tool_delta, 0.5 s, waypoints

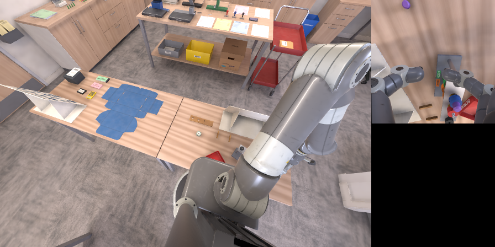R 555 779 176, -2 100 -2, -62 -2 -78, 28, tips 0 -27 157, 30 122 160, 0 25 160, -30 124 157. Base. Camera 1721, 0 88 48, 100 0 0

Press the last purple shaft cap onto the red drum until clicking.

R610431599500501500499t500501500i500504496m500500500r500501500
